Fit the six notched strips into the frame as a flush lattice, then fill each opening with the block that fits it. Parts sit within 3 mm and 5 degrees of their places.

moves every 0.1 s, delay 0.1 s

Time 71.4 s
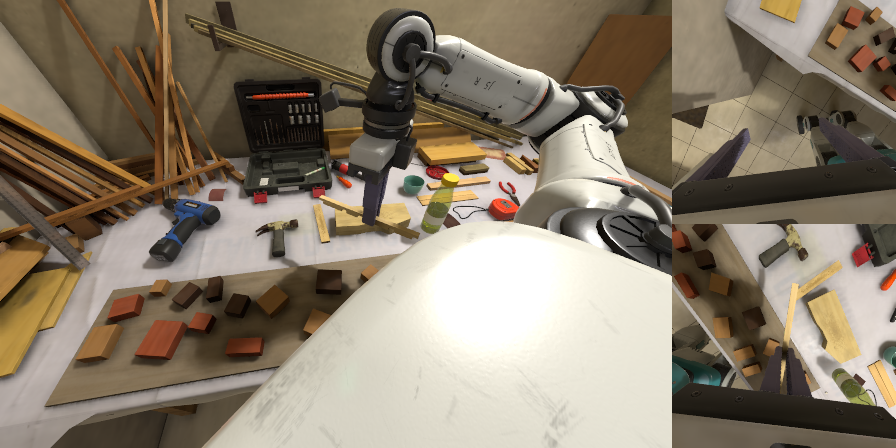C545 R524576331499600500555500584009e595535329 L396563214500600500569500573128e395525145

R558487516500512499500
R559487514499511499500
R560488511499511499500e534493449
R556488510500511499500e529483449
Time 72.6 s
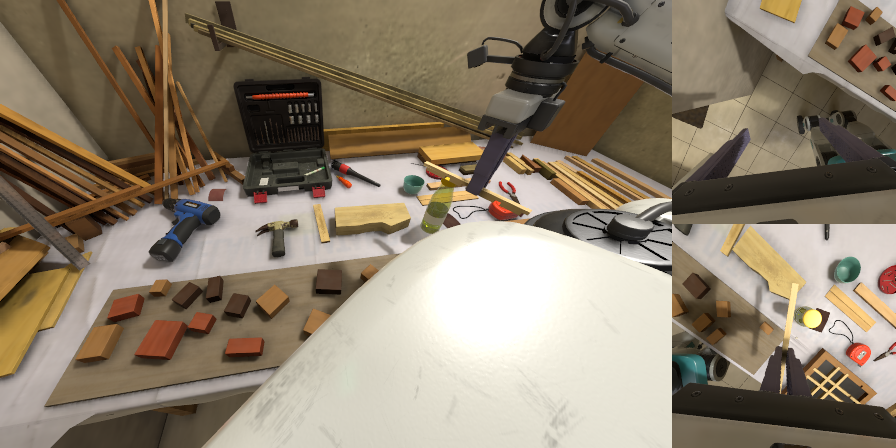C545 R576567339499600499580501560009e620520282 L396563214500600500569500573128e395525145

R560503502501511499500
R560508500500511499500
R558518498500511499500
R554526496500510499500
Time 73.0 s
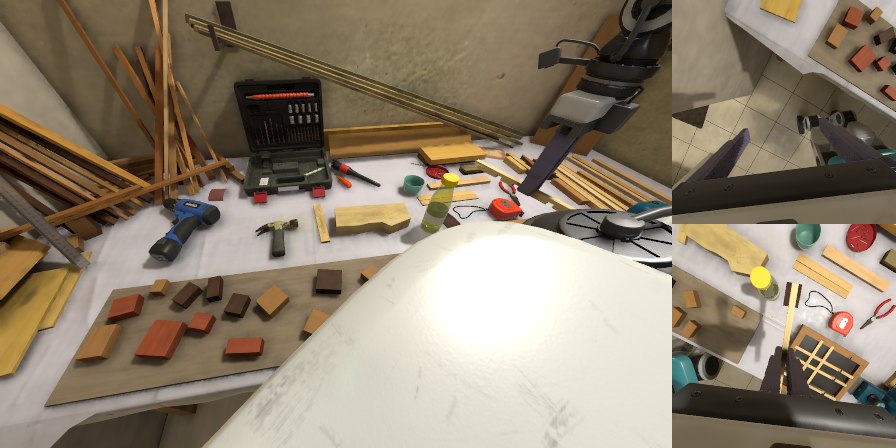C545 R602571339499600499589501546009e621520268 L396563214500600500569500573128e395525145

R552530495500509499500
R553531494500509499500e502514487
R553531493500509499500e502518489
R552531493500509499500e503527495
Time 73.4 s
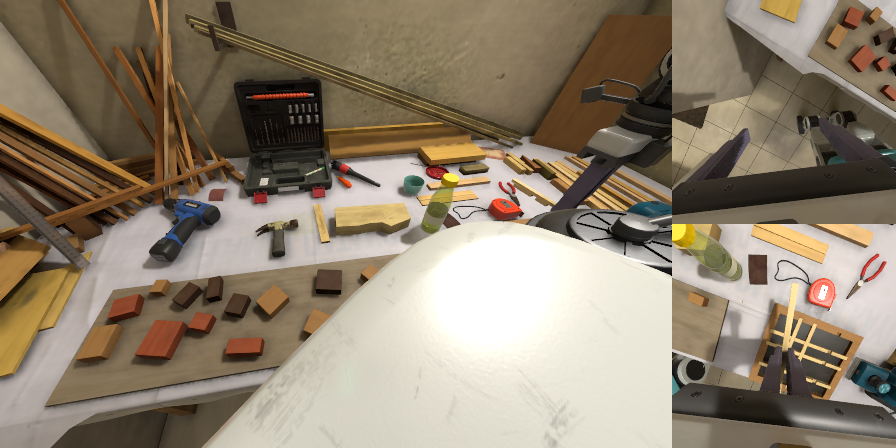C545 R625584336499600499594501533009e622526262 L396563214500600500569500573128e395525145

R552530491500510499500e503531498
R551530491500509499500e501522498
R547529490500508499500e501514502
R540525491500507499500e501511503
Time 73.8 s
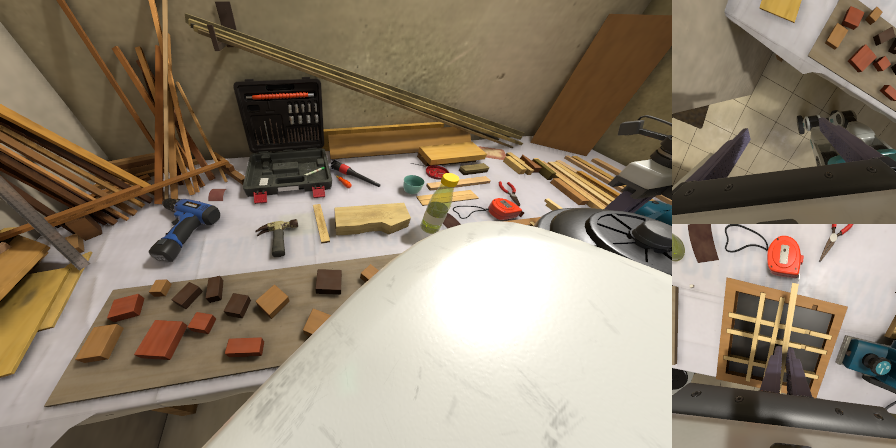C545 R648597331499600500598501520009e622535261 L396563214500600500569500573128e395525145

R525522495500504499500e500509503
R510518500500502499500e500507502
R501510502e500506502
Re500504501
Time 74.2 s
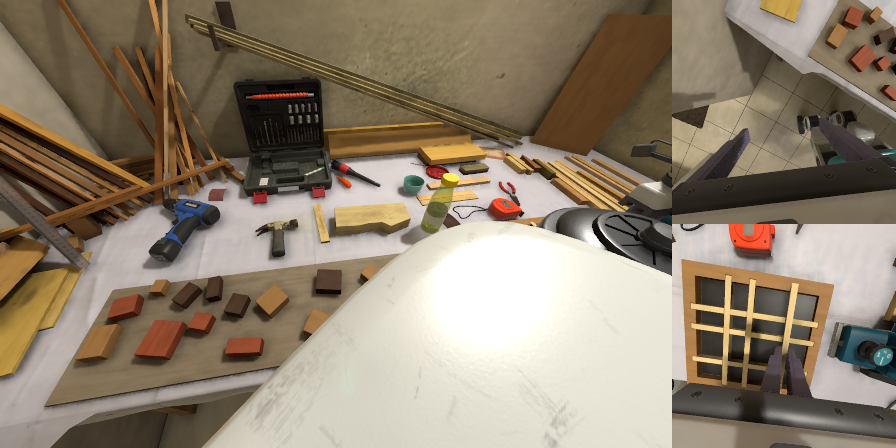C545 R655605330500600499599500515009e622539262 L396563214500600500569500573128e395525145

R499500501
hold
hold
hold
hold
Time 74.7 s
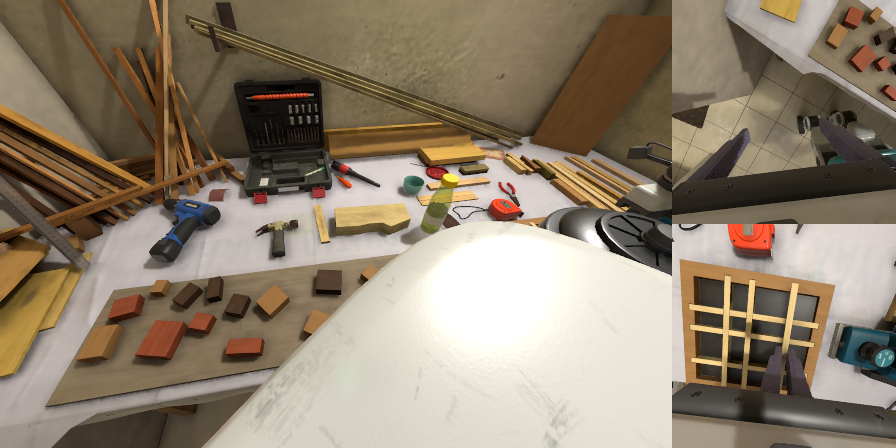C545 R654605330500600499599500515009e622540262 L396563214500600500569500573128e395525145

R500502500
R500505500500500499500
R500506500
R500505499
R500505499
